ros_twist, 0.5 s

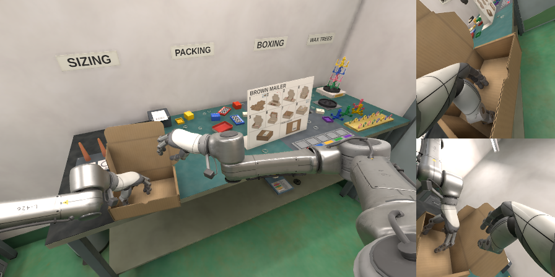R 625 -93 1021, 51 36 -78, 48 63 61, 23, tips 15 31 135, 26 70 135, 6 70 135, -11 44 71. L 634 42 838, 2 0 -100, -56 83 -1, 65, tips 12 -8 133, 26 -90 135, 7 -90 135, -11 -43 69. Base. Head -23 37. Camera 132 -35 1447, 74 -31 -60, -39 -92 0

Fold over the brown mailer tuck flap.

right_twist: {linear: {x: 0.063, y: 0.043, z: 0.123}, angular: {x: -0.05, y: 0.29, z: -0.64}}
right_gripper: {position: 0.023}
right_thumb: {thumb_x: 0.000, thumb_y: 0.000, thumb_z: 0.000}
right_index: {index_x: 0.000, index_y: 0.000, index_z: 0.000}
right_middle: {middle_x: 0.000, middle_y: 0.000, middle_z: 0.000}
right_ring: {ring_x: 0.000, ring_y: 0.000, ring_z: 0.000}
left_twist: {linear: {x: 0.000, y: 0.001, z: 0.000}, angular: {x: 0.00, y: 0.00, z: 0.00}}
left_gripper: {position: 0.063}
left_thumb: {thumb_x: 0.000, thumb_y: 0.000, thumb_z: 0.000}
left_index: {index_x: 0.000, index_y: 0.000, index_z: 0.000}
left_middle: {middle_x: 0.000, middle_y: 0.000, middle_z: 0.000}
left_ring: {ring_x: 0.000, ring_y: 0.000, ring_z: 0.000}
cmd_vel: {linear: {x: 0.000, y: 0.000}, angular: {z: 0.000}}
head: {pan: 0.00, tilt: 0.00}
